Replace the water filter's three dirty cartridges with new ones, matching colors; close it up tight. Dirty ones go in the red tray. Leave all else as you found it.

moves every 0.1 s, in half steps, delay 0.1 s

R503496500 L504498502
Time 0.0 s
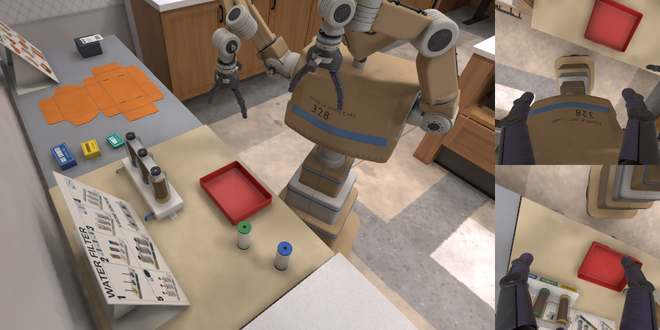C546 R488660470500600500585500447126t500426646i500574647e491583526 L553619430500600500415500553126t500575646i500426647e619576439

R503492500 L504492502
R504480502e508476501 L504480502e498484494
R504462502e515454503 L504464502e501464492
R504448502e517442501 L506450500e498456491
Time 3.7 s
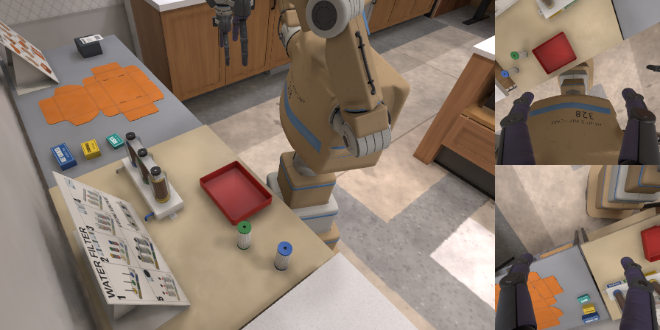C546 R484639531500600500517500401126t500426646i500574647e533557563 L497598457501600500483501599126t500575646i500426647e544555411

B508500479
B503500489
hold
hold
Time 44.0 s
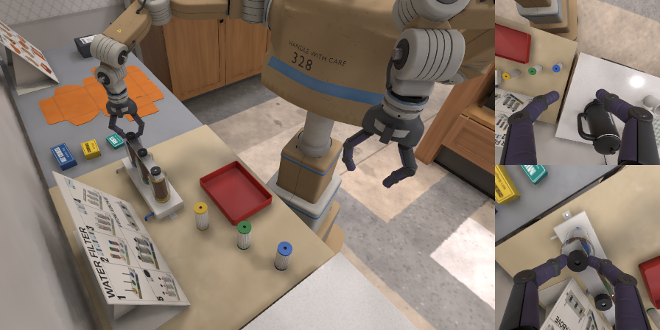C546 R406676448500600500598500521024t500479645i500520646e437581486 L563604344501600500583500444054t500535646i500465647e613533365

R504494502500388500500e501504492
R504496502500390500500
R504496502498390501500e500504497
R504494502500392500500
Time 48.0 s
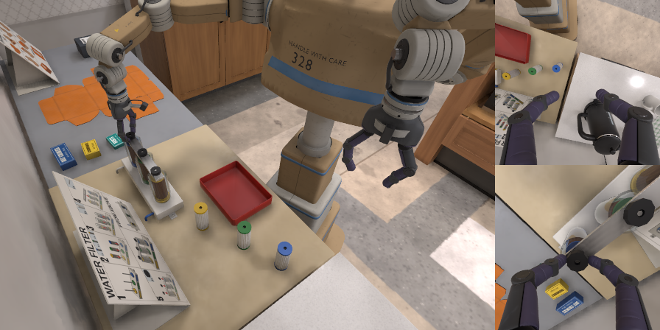C546 R406676448500600500480500402029t500477646i500522647e437586487 L563604344501600500583500444054t500535646i500465647e613533365

R504496502500456500500t500509497i500486495
R504496502500414500500t500514495i500477491e502488490
R504496502500398500500t500515495i500477491
R504494502500394500500t500515495i500477491
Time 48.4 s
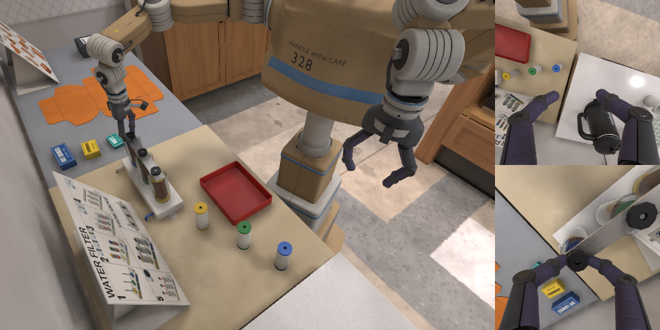C546 R406676448500600500504500400025t500479645i500520646e437585487 L563604344501600500583500444054t500535646i500465647e613533365

R504494502498394501500i500477491
R504496502498392501500
R504496502501392502500
R504496502501394502500
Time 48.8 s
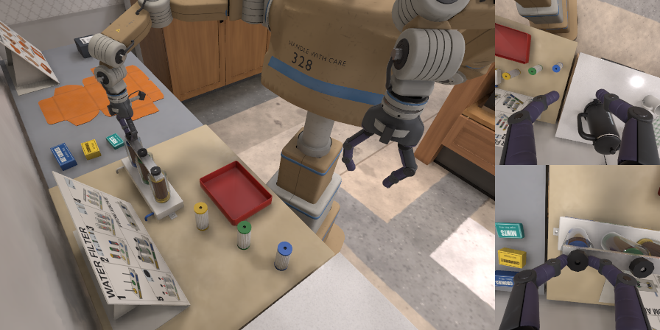C546 R406676448500600500581500441024t500480645i500520646e437582486 L563604344501600500583500444054t500535646i500465647e613533365

R504494502500392500500
R504494502500394500500
R504496502500394500500e501502492
R504496502498394501500 Le493502501
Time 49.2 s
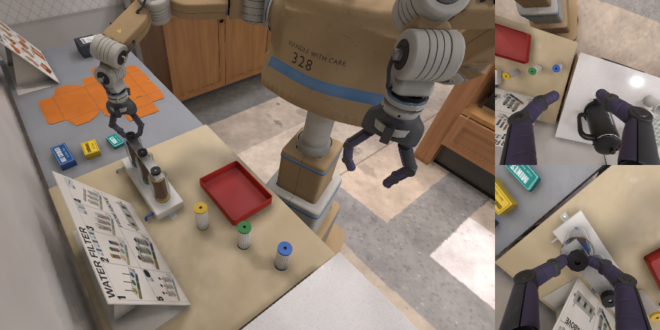C546 R406676448500600500598500518024t500479645i500520646e438580486 L563604344501600500583500444054t500535646i500465647e613533365

R504494502498394501500e502502496
R504496502501394502500
R504496502501394502500e502504490
R504496502500392500500e499508493
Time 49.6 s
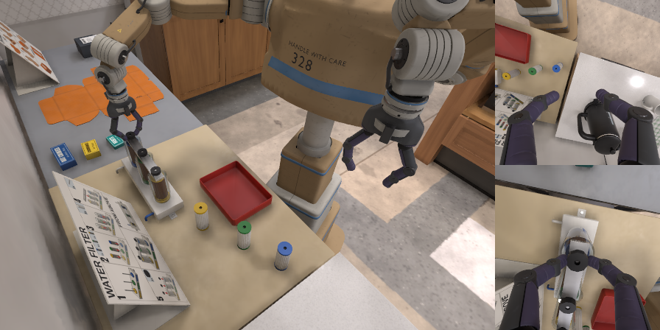C546 R406676448500600500564500577024t500479646i500520646e437580486 L563604344501600500583500444054t500535646i500465647e613533365

R504496502500394500500
R504496502500394500500e501504492
R503496500500392500500
R503496500500394500500e501502492
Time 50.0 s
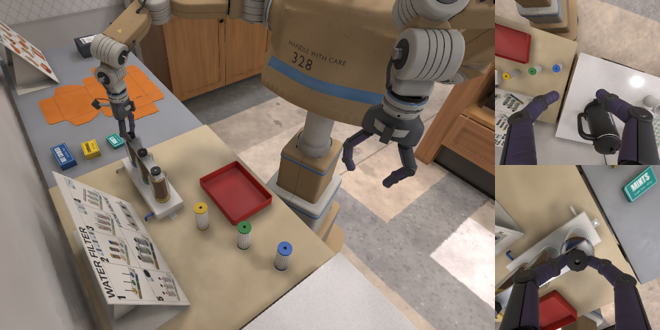C546 R406676448500600500488500599024t500479646i500520646e437581486 L563604344501600500583500444054t500535646i500465647e613533365

R504494502498394501500 Le492502499
R504494502498400501500t500511496i500482494e500494494
R503496500500438500500t500504499i500494499 Le496496495
R504496502500476500500t500499500i500501500e504502492
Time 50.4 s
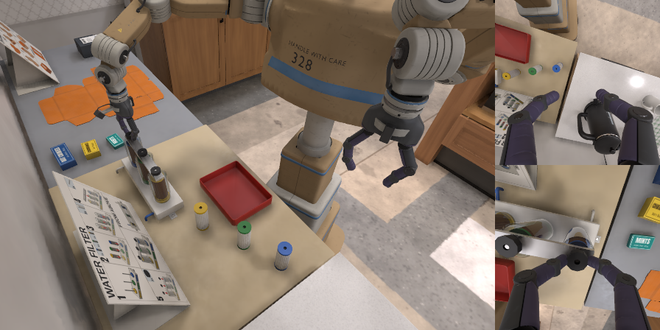C546 R406676448500600500421500562024t500479646i500520646e438579486 L562603344501600500583500444054t500535646i500465647e613532365

R504496502500494500500t500497500i500503500
R503496500t500495500i500504500
hold
Rt500498500i500503500
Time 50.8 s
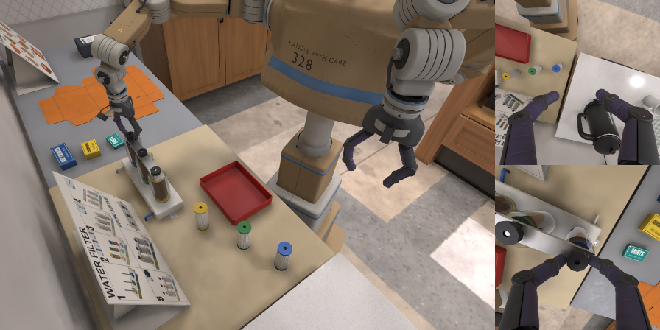C546 R406676448500600500415500553031t500476646i500523647e438579485 L563604344501600500583500444054t500535646i500465647e613533365

R504494502500508500500t500499500i500502500
R504494502500546500500i500502500
R504496502500588500500t500499500
R504498502500606500500
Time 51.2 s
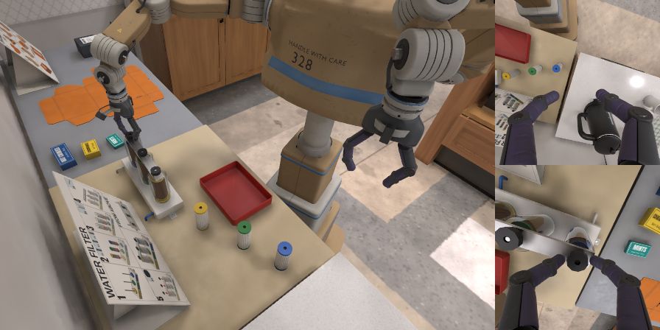C546 R406675448500600500424500565036t500473646i500526647e438580485 L563604344501600500583500444054t500535646i500465647e613533365

R504496502500610500500
R504496502500610500500
R504496502500610500500
R504496502500610500500
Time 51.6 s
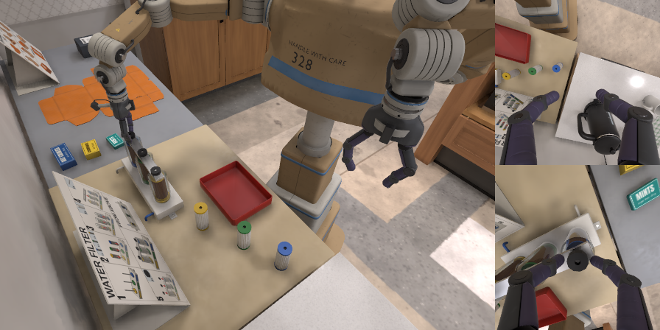C546 R406676448500600500495500600037t500473646i500527647e437583487 L563604344501600500583500444054t500535646i500465647e613533365

R504496502501610502500
R504496502500610500500
R506496500500610500500e499502490
R506498500500610500500
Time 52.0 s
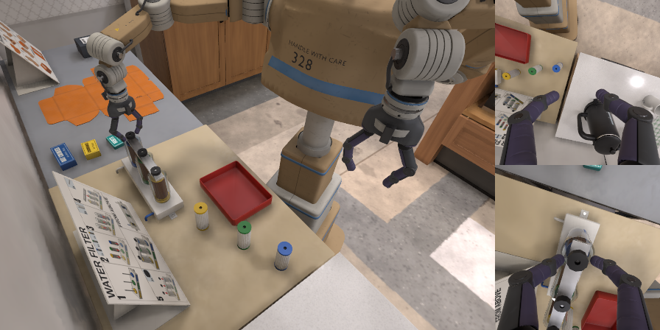C546 R406675448500600500570500571037t500473646i500527647e437586488 L563604344501600500583500444054t500535646i500465647e613533365

R503496500500608500500e500502487
R504496502500610500500
R504496502500608500500e504498492
R504496502500610500500
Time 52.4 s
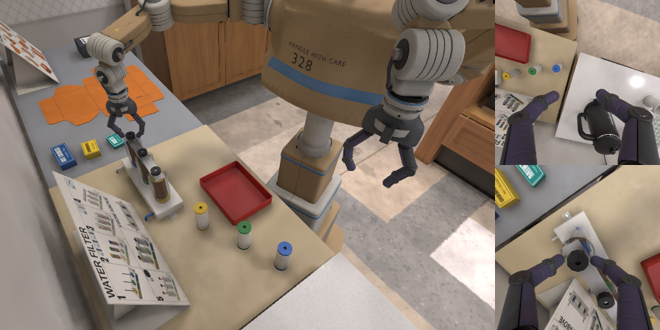C546 R406676448500600500599500487037t500473646i500527647e437586487 L563604344501600500583500444054t500535646i500465647e613533365

R504496499500612500500e501500486
R504498502500610500500
R504496502500610500500e504500492
R505496503499610498500
